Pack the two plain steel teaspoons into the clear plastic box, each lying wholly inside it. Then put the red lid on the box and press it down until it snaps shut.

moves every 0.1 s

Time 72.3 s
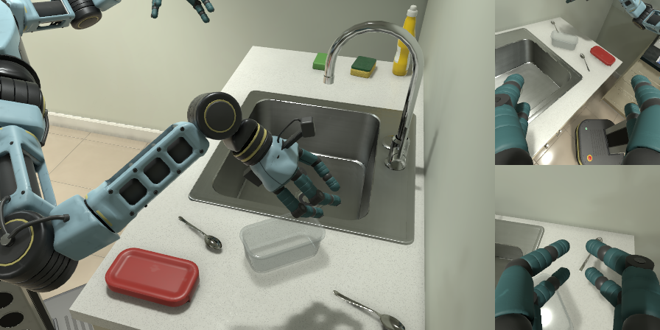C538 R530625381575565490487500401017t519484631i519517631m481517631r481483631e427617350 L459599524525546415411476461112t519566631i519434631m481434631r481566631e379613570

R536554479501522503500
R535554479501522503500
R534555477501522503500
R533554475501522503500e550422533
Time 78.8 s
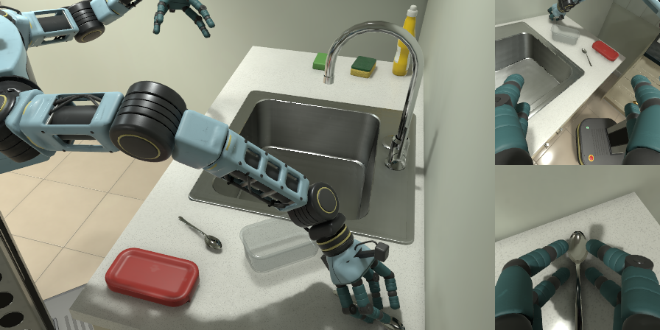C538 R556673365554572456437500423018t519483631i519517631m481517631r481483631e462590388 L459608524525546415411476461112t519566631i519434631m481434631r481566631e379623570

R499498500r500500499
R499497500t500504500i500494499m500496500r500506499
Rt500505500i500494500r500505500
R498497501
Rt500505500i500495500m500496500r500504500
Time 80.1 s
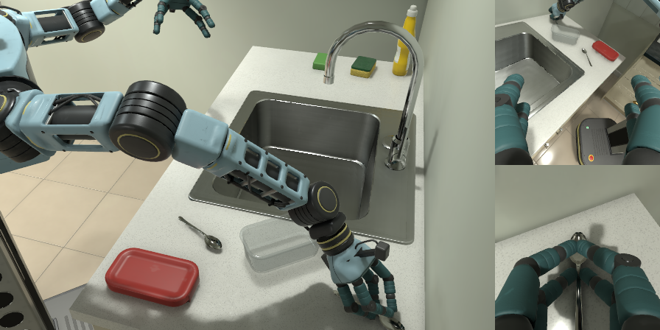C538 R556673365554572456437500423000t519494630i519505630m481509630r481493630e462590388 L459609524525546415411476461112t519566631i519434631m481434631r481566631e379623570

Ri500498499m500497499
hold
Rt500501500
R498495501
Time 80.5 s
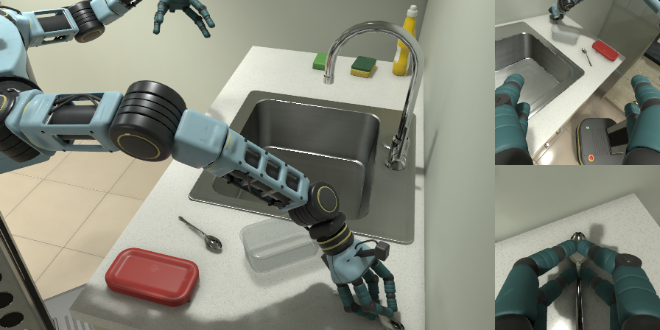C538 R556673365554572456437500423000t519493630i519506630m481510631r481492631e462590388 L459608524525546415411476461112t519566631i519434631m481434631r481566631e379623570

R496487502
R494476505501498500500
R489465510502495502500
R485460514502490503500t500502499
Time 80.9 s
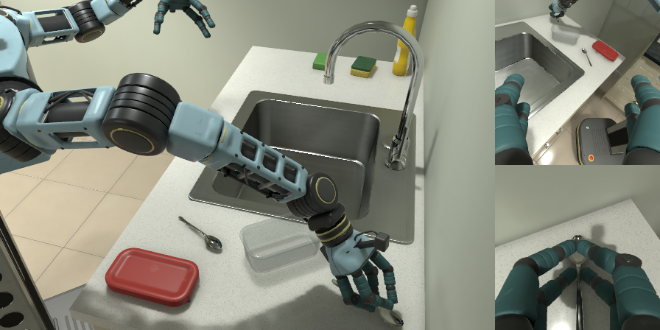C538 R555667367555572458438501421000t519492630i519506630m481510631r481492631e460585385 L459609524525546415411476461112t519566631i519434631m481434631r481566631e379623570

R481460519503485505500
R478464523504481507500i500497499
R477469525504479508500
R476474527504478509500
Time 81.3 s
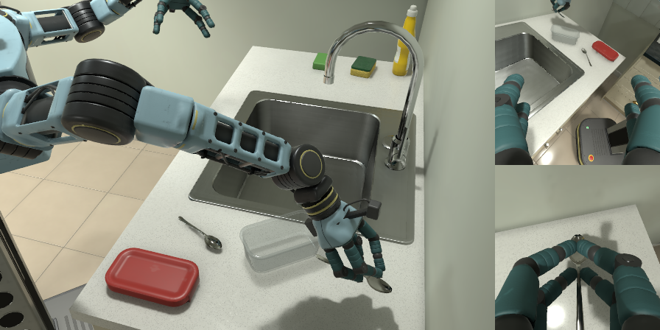C538 R549655374556577471454500411000t519493630i519506630m481510631r481492631e451576376 L459608524525546415411476461112t519566631i519434631m481434631r481566631e379623570

R476479527504478509500
R475483528503478510500
R475486528503478510500
R475488529502477510500
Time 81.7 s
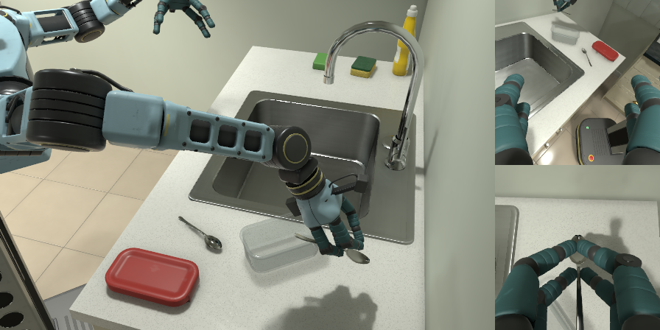C538 R541649383553584488478500402000t519493630i519506630m481510631r481492631e443575368 L459608524525546415411476461112t519566631i519434631m481434631r481566631e379623570

R475491529502477510500
R476493529501477510500
R476495528500478510500
R476498528499478510500
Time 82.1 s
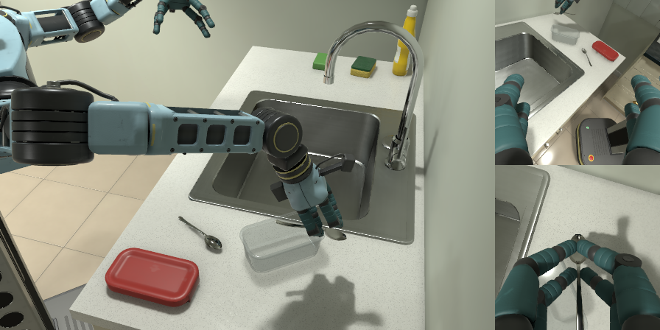C538 R533647393544590502504500400000t519493630i519506630m481510631r481492631e440577363 L459608524525546415411476461112t519566631i519434631m481434631r481566631e379623570

R476501527499478509500
R478504525499479509500
R480505522499481508500
R484507518499484507500
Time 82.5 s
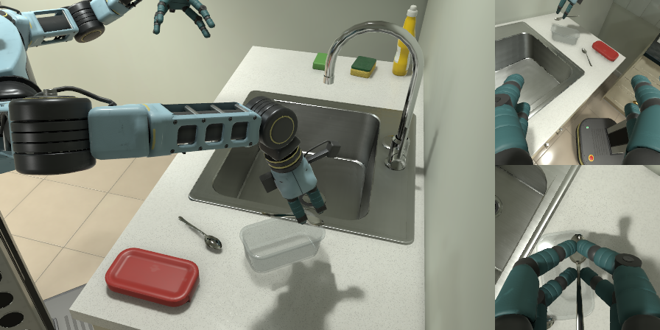C538 R526648401534594510528500404000t519493630i519506630m481510631r481492631e440579362 L459608524525546415411476461112t519566631i519434631m481434631r481566631e379623570

R487509514499489505500
R490509510
hold
R496502502500499500500
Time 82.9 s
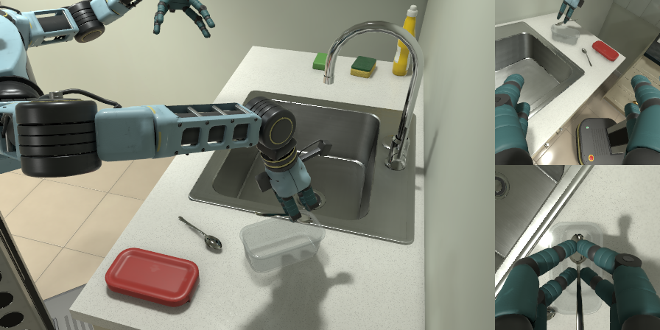C538 R522651405528595512537501407000t519493630i519506630m481510631r481492631e441579363 L459609524525546415411476461112t519566631i519434631m481434631r481566631e379623570

hold
hold
hold
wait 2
R499499500
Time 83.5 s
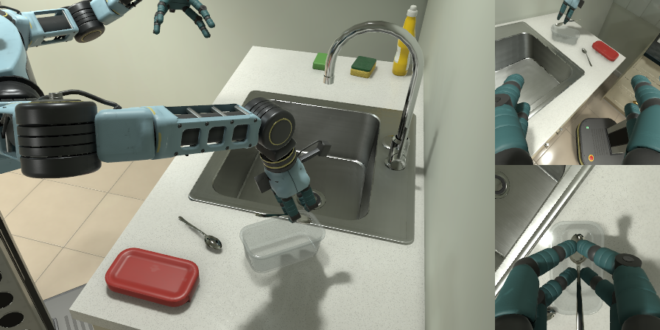C538 R522651405528595512538501407000t519493630i519506630m481510631r481492631e441580363 L459609524525546415411476461112t519566631i519434631m481434631r481566631e379623570

hold
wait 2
R498508500
R498518500
R498527500
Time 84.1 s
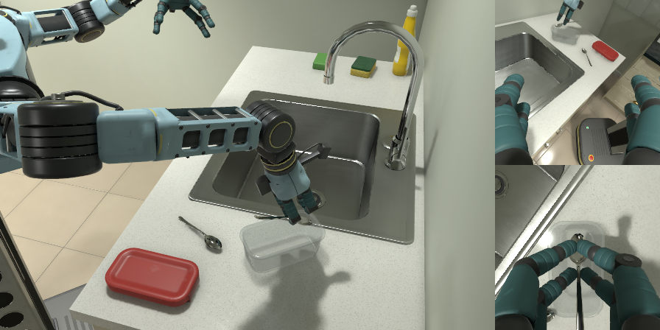C538 R522654405528595512538500407000t519493630i519506630m481510631r481492631e442580363 L459608524525546415411476461112t519566631i519434631m481434631r481566631e379623570

R498530500
R498528500
R498523500
R498517500
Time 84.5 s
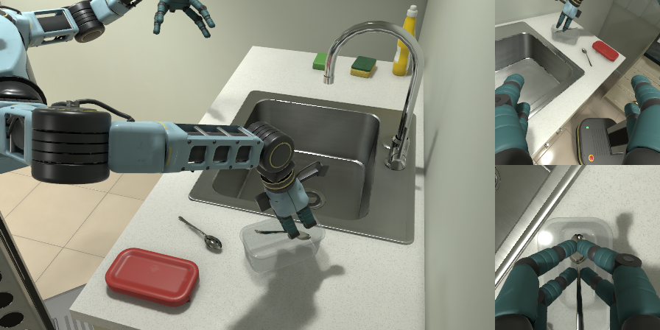C538 R522663405528595512538501407000t519493630i519506630m481510631r481492631e444583364 L459609524525546415411476461112t519566631i519434631m481434631r481566631e379623570

R498513500
Rt500499500i500500499m500498499r500501499
Rt500496501i500504500m500501500r500497500
Rt500494501i500508501m500504501r500494501
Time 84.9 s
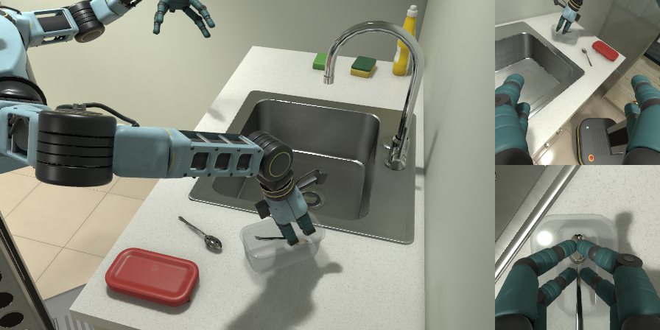C538 R522667405528595512538501407000t519491630i519507630m481511631r481491631e445584364 L459609524525546415411476461112t519566631i519434631m481434631r481566631e379623570

Rt500494501
Rm500503500r500496500
R499499500
hold
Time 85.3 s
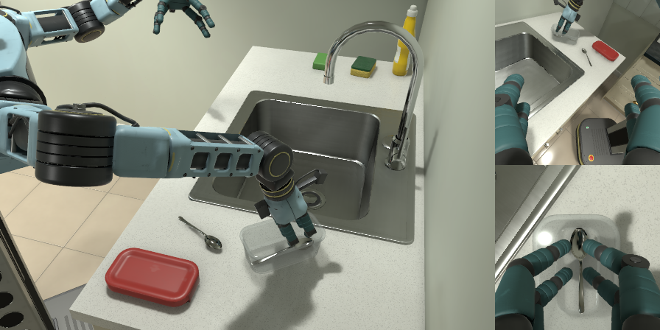C538 R522667405528595512538501407012t519485631i519514631m481514631r481486631e445584364 L459609524525546415411476461112t519566631i519434631m481434631r481566631e379623570

hold
hold
R498498500
R498497500
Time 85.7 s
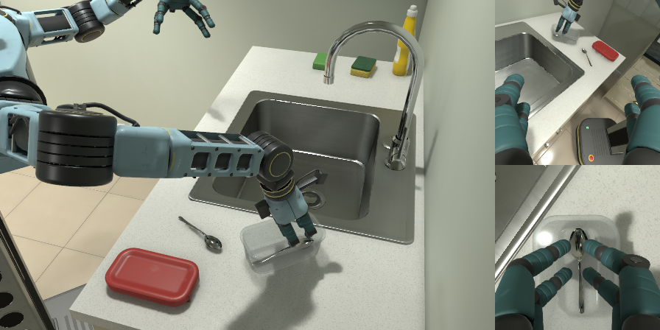C538 R522667405528595512538500407012t519485631i519514631m481514631r481486631e445584364 L459609524525546415411476461112t519566631i519434631m481434631r481566631e379623570

hold
hold
R498498501
hold
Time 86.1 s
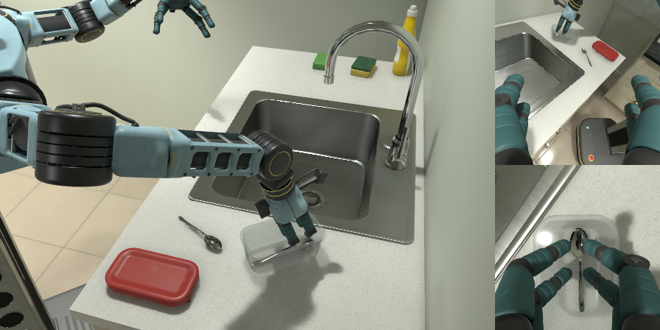C538 R522666405528595512538501407012t519485631i519514631m481514631r481486631e445584364 L459609524525546415411476461112t519566631i519434631m481434631r481566631e379623570

hold
hold
hold
hold
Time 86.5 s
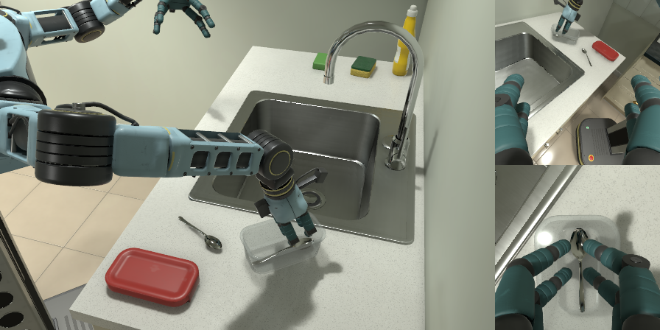C538 R522666405528595512538501407012t519485631i519514631m481514631r481486631e445584364 L459609524525546415411476461112t519566631i519434631m481434631r481566631e379623570

hold
R499499500
hold
R499498500
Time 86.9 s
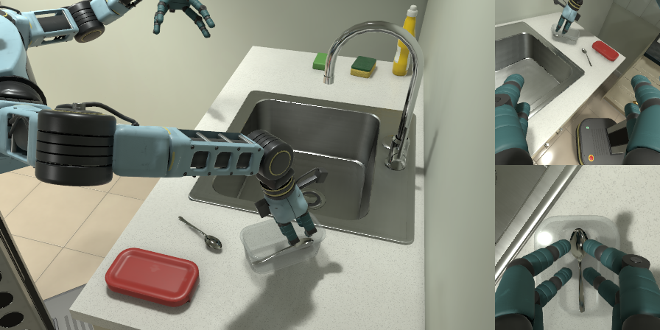C538 R522666405528595512538501407012t519485631i519514631m481514631r481486631e445584364 L459609524525546415411476461112t519566631i519434631m481434631r481566631e379623570

R497491500
R496482501t500498500i500503500m500503500r500497500
R495471503500501499500
R494464505500503499500r500498500
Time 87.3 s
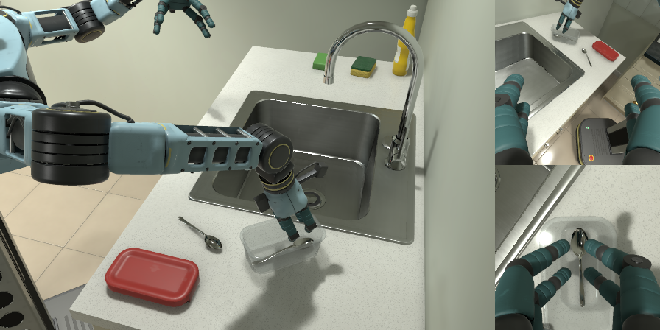C538 R522662406529595512537501407015t519484631i519516631m481516631r481484631e443583363 L459609524525546415411476461112t519566631i519434631m481434631r481566631e379623570

R492468506501509498500
R490477506501515496500
R487487505501520495500
R485493505501522494500
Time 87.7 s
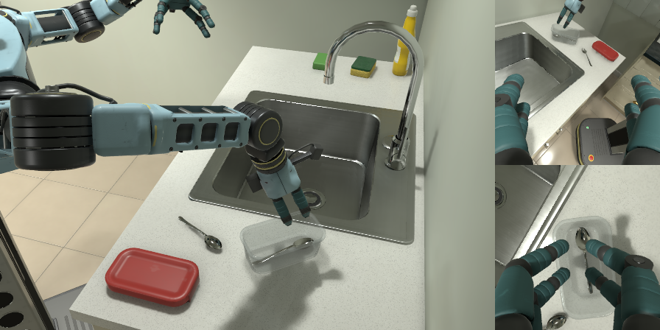C538 R520653407534594508524500403017t519483631i519517631m481517631r481483631e440576363 L459609524525546415411476461112t519566631i519434631m481434631r481566631e379623570

R482498505501523494500e492472514
R479500504501523494500e492471517
R474503504501523494500
R471504504500522495500e493479515
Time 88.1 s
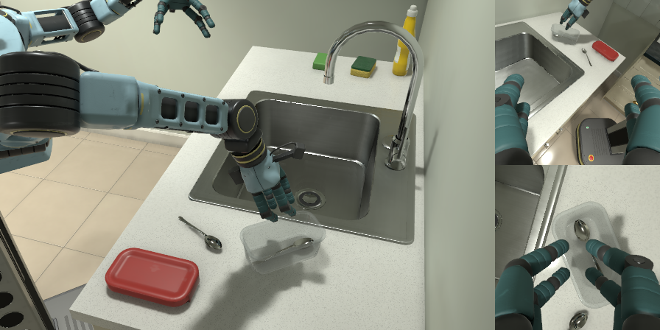C538 R514653408542591499497500400017t519483631i519517631m481517631r481483631e436567368 L459609524525546415411476461112t519566631i519434631m481434631r481566631e379623570

R468506505499522495500e496487510
R466508504499523495500e499496504
R464509504499523494500e503502500
R462510505499523494500e506502504
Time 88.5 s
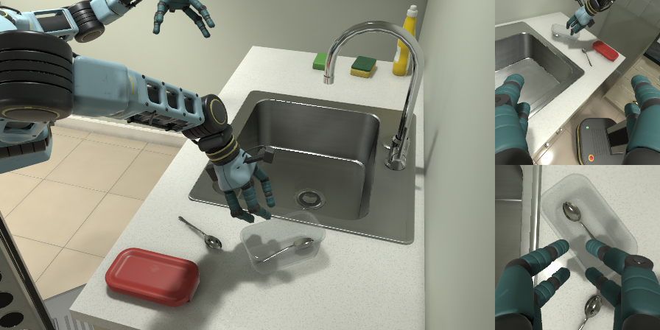C538 R503656409545588487472500404017t519483631i519517631m481517631r481483631e435564370 L459609525525546415411476461112t519566631i519434631m481434631r481566631e379623570

R460512505498523494500e511503507
R459514505497523495500e517509506
R459516505497523495500e522512509
R459518505497523495500
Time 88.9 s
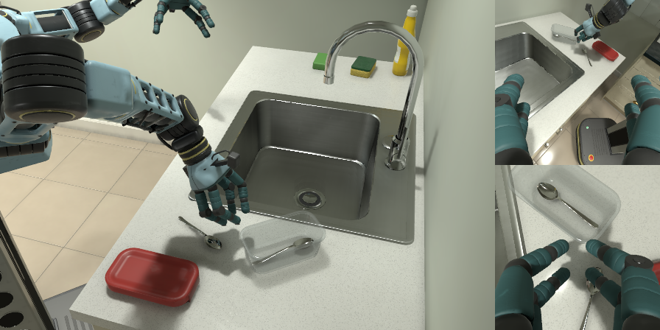C538 R489660411546584472448500415017t519483631i519517631m481517631r481483631e439566372 L459608525525546415411476461112t519566631i519434631m481434631r481566631e379623570

R463519504497521496500
R468519503497518496500
R476519503498512498500e524514516
R483518502499507499500e519519506
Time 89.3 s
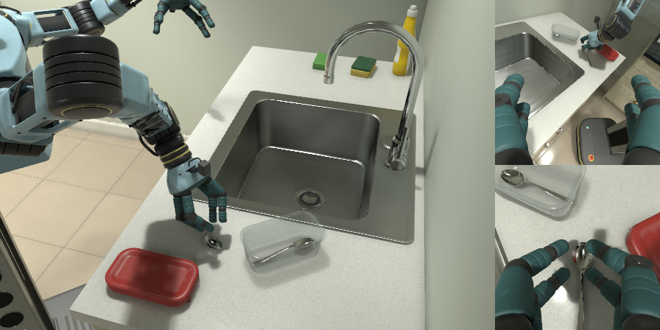C538 R479666412543581459431500428017t519483631i519517631m481517631r481483631e448569379 L459609525525546415411476461112t519566631i519434631m481434631r481566631e379623570

R490513501e513518498
Re506510497
hold
hold
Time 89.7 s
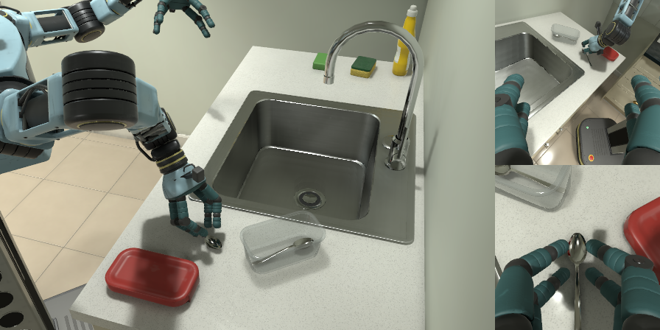C538 R476670412541581458429500430017t519483631i519517631m481517631r481483631e451573379 L459609524525546415411476461112t519566631i519434631m481434631r481566631e379623570

R499499500
hold
hold
hold
R499500499
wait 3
R500500500
R500502500
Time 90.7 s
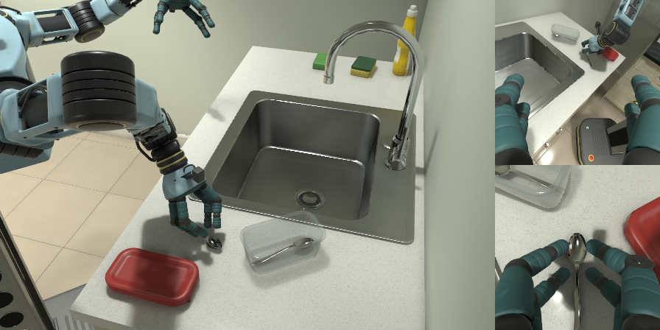C538 R476670412541581458429500430017t519483631i519517631m481517631r481483631e451573379 L459609525525546415411476461112t519566631i519434631m481434631r481566631e379623570

R499504500500501500500
R499506500
R499506501
R499506500
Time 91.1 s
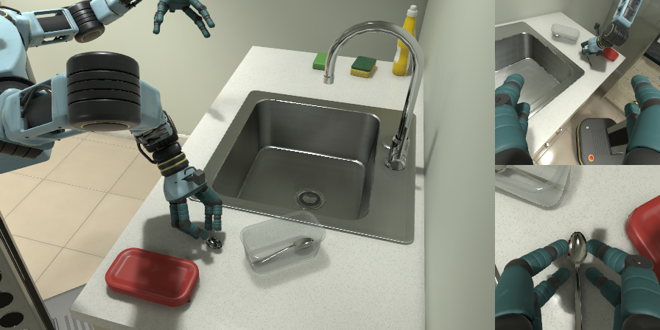C538 R476672412541581458428500430017t519483631i519517631m481517631r481483631e452574380 L459609525525546415411476461112t519566631i519434631m481434631r481566631e379623570

R499506500
R499505500
R498505500
R499504500
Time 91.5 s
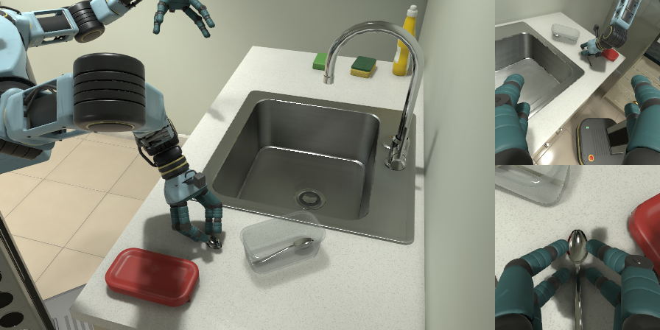C538 R476674412541581457428500430017t519483631i519517631m481517631r481483631e453575381 L459608525525546415411476461112t519566631i519434631m481434631r481566631e379623570

R499499500
hold
hold
hold
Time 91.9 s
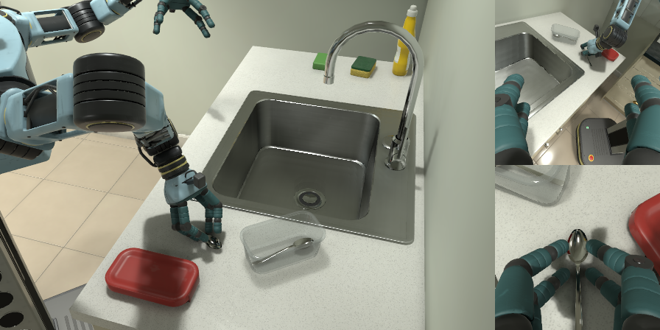C538 R477674412541581458428500430017t519483631i519517631m481517631r481483631e453575381 L459609525525546415411476461112t519566631i519434631m481434631r481566631e379623570

hold
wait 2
R499498500t500506499i500494499m500496500r500504500
hold
Rt500506500i500494500m500496500r500504500
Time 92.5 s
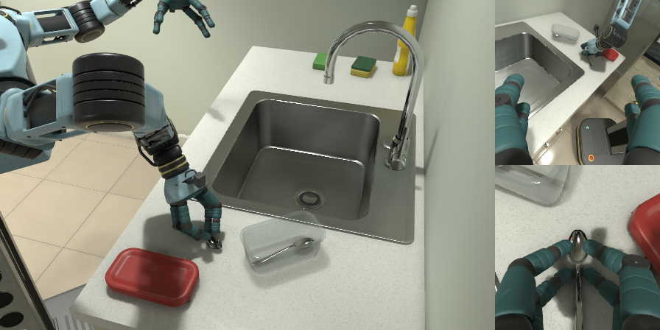C538 R477673412541581458428500430008t519488631i519512631m481514631r481486631e453575381 L459609525525546415411476461112t519566631i519434631m481434631r481566631e379623570

Rt500505500i500495500m500496500r500504500
Rt500504500i500496500m500496500r500504500
Rt500505500i500495500m500496500r500504500
Rt500504500i500495500m500496500r500504500
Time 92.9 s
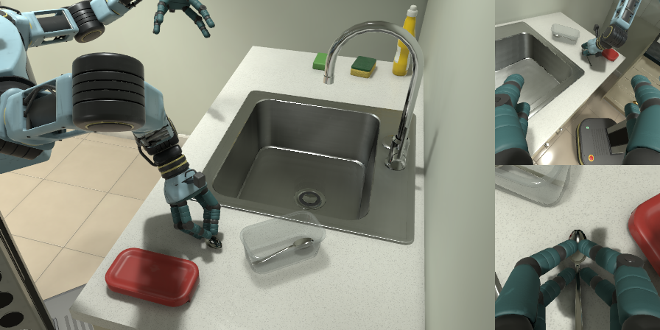C538 R476673412541581458428500430000t519493631i519508631m481510631r481490631e453575381 L459609525525546415411476461112t519566631i519434631m481434631r481566631e379623570

Rm500495500r500504500
Rt500502499i500497499m500498499r500502499
Rt500503498i500495497m500496498r500504498
R499499499
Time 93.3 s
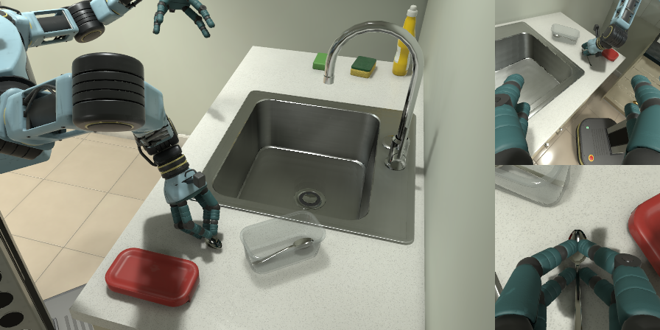C538 R476673412541581458428500430000t519494631i519507631m481509631r481491631e453575381 L459609525525546415411476461112t519566631i519434631m481434631r481566631e379623570

hold
Rm500496498r500504498
hold
hold
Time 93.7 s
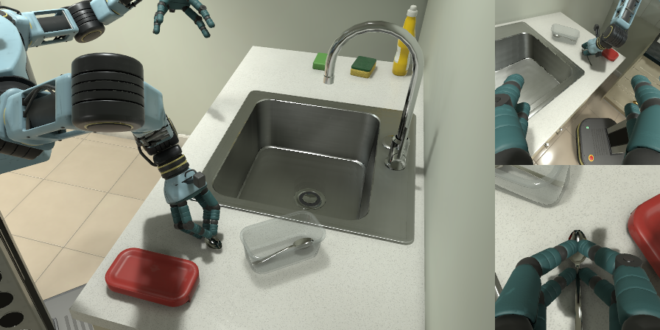C538 R476673412541581458428500430000t519494631i519507631m481509631r481491631e453575381 L459609525525546415411476461112t519566631i519434631m481434631r481566631e379623570

R500490500
R502479499
R507465498i500496498
R513454497501498500500t500502499
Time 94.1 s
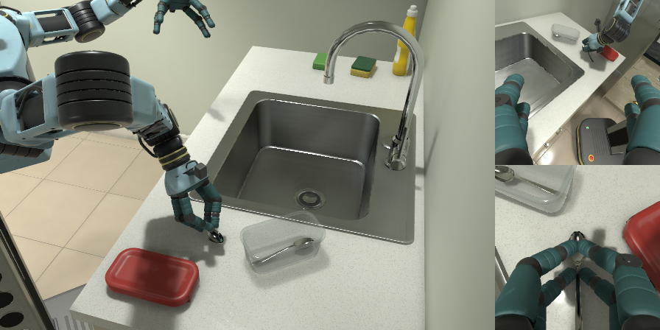C538 R478666412541581458428500430000t519494631i519507631m481509631r481491631e449573377 L459609525525546415411476461112t519566631i519434631m481434631r481566631e379623570

R524447496502492502500
R534445495503486504500
R543450494504481505500
R548456493505479506500
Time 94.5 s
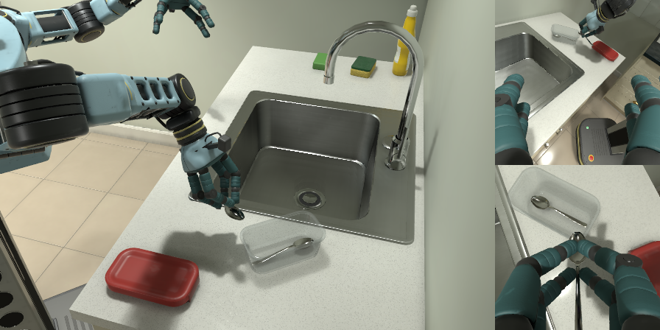C538 R490649411542585468440500420000t519494631i519507631m481509631r481491631e437571366 L459608525525546415411476461112t519566631i519434631m481434631r481566631e379623570

R550465493504477506500
R548472493504476507500
R544479493503476507500
R540484493503476507500
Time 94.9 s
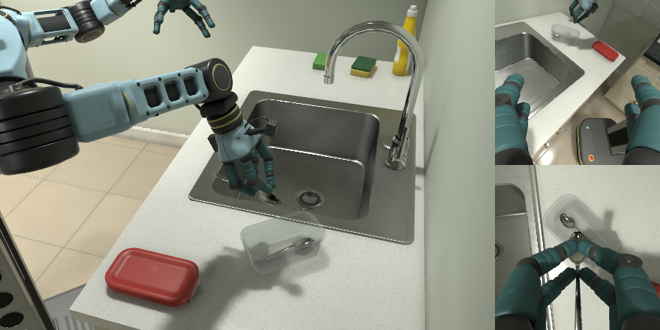C538 R506640409541590484464500407000t519494631i519507631m481509631r481491631e434575360 L459609525525546415411476461112t519566631i519434631m481434631r481566631e379623570

R536489494502477507500i500497499
R531493494502477507500t500502499
R526498495501476508500
R521501495501476508500i500497498
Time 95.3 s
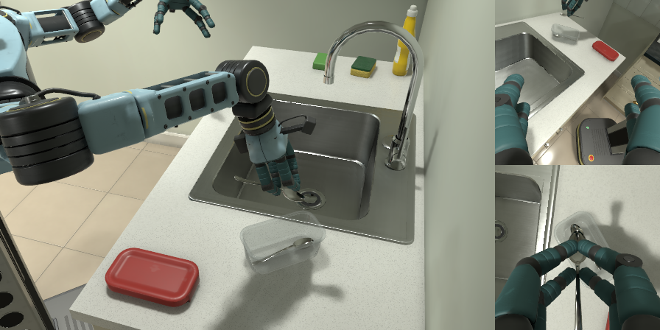C538 R517638407534594497490500401000t519494631i519507631m481509631r481491631e438579361 L459609524525546415411476461112t519566631i519434631m481434631r481566631e379623570

R516505496500476508500
R512508496500477508500
R508513497499477508500
R505516497499477508500
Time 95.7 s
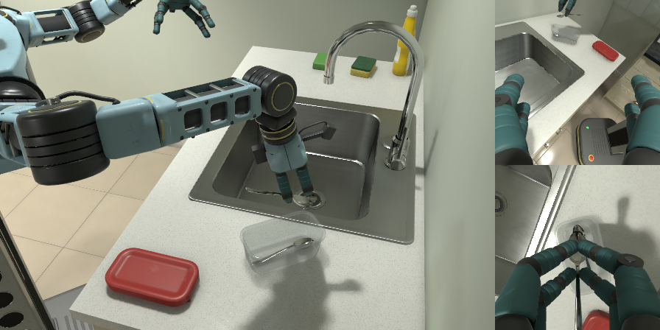C538 R521641406524597504517500401000t519494630i519507630m481509631r481491631e442581363 L459609524525546415411476461112t519566631i519434631m481434631r481566631e379623570

R503519498498478507500
R502521498498481506500
R501522499499487504500
R501521499
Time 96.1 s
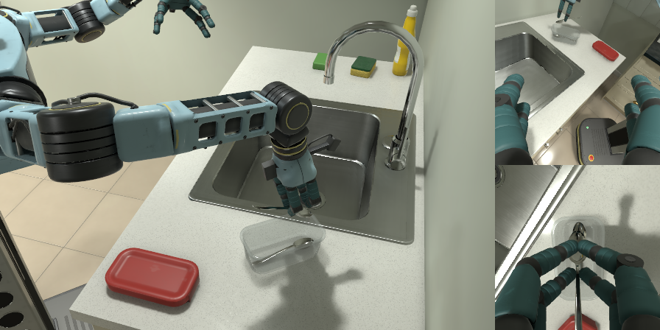C538 R522649406516598507536501407000t519494630i519507630m481509631r481491631e446583366 L459609524525546415411476461112t519566631i519434631m481434631r481566631e379623570

R500514499
hold
hold
hold
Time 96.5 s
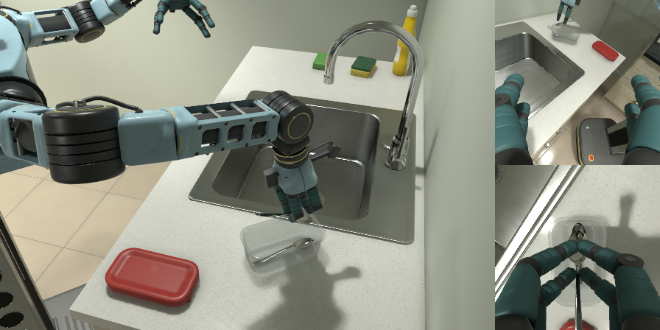C538 R523652405516598507537501407000t519494630i519507630m481509631r481491631e447584366 L459608524525546415411476461112t519566631i519434631m481434631r481566631e379623570

hold
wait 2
R498498501
R497498501i500496499
hold
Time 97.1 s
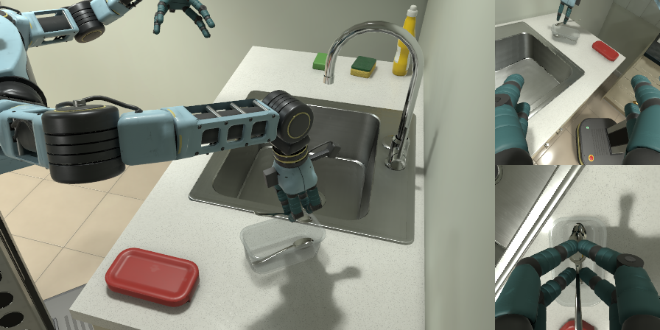C538 R523652406516598507537501407000t519494630i519507630m481509631r481491631e447584366 L459609524525546415411476461112t519566631i519434631m481434631r481566631e379623570

hold
hold
R499509500
R499518500
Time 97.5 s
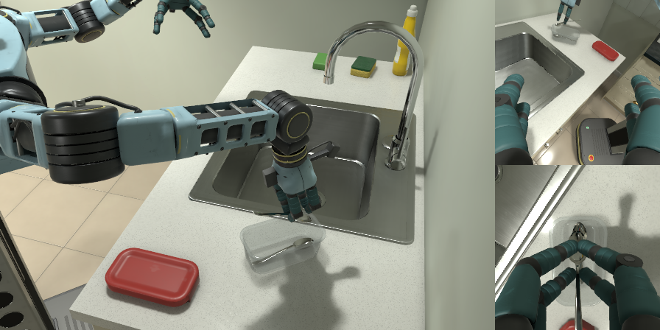C538 R522652406516598507537501407000t519494630i519507631m481509631r481491631e447584366 L459608524525546415411476461112t519566631i519434631m481434631r481566631e379623570

R499527500499501500500
R498530500
R498528500
R498523500
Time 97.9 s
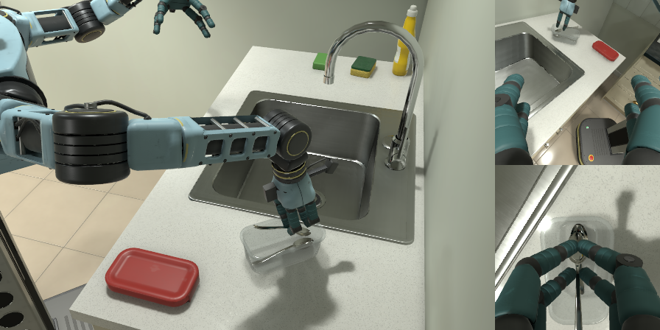C538 R523662405516599506536500407000t519494630i519507631m481509631r481491631e449586367 L459609524525546415411476461112t519566631i519434631m481434631r481566631e379623570

R498517500
R498513500
Rt500499500i500500499m500498499r500502499
Rt500494500i500505500m500502500r500498500
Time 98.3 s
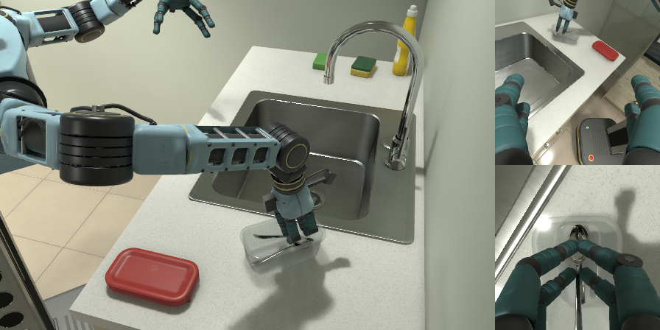C538 R523667405516599506536500407000t519494631i519507631m481509631r481491631e450587368 L459609524525546415411476461112t519566631i519434631m481434631r481566631e379623570

Rt500491500i500508500m500505500r500495500
Ri500507501
hold
hold
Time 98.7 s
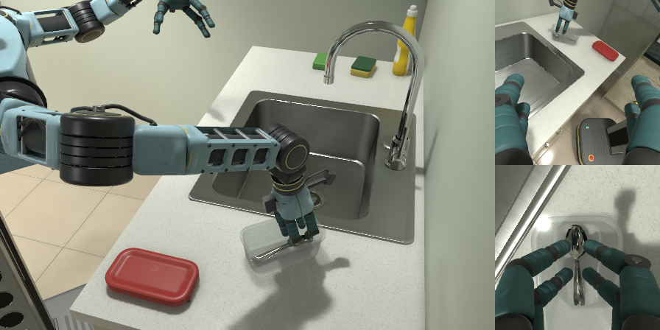C538 R523667405516599506536500407013t519485631i519514631m481514631r481487631e450587368 L459609524525546415411476461112t519566631i519434631m481434631r481566631e379623570

hold
Rt500501500i500499500
R498497500
hold
R498497500
hold
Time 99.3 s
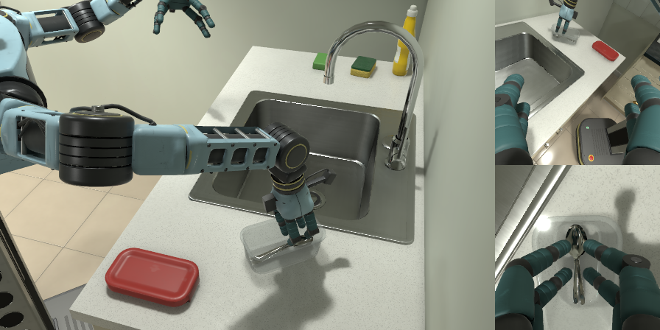C538 R522667405516599506536500407012t519486631i519514631m481514631r481486631e450587367 L459608524525546415411476461112t519566631i519434631m481434631r481566631e379623570

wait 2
R499497500 L498498500
R499493500e501495501 L498493500e501494499
R499486500i500501500e501488501 L498486500e501486499
R498478500e501480501 L498478500e501478499
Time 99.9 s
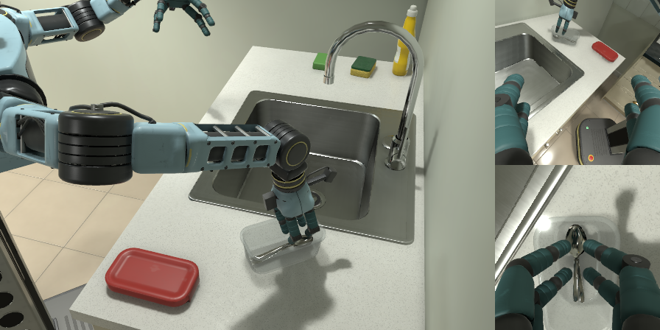C538 R523665405516599506536500407012t519486631i519514631m481514631r481486631e450586367 L459607524525546415411476461112t519566631i519434631m481434631r481566631e380621570

R498471501e501474501 L498472501e502473499
R498464501e500470501 L498466501e503469499
R498466501e500470501 L498467501e503469499
R498469500e501471502 L498470500e502470499
